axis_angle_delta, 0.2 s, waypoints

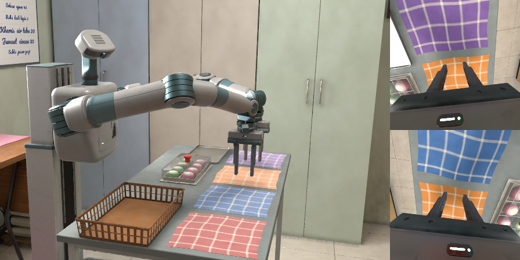R 685 9 50, 0 3 -100, -100 7 0, 50. L 701 222 50, 0 -3 -100, 100 -7 0, 50. Base. Camera 831 -1644 569, -20 96 -21, 98 21 2

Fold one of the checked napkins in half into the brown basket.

right position: 0.1 0.3 -2.2; rotation: 0.93 -0.13 0.35 1.3
left position: 0.0 -0.2 -2.2; rotation: -1.00 -0.03 -0.01 1.0
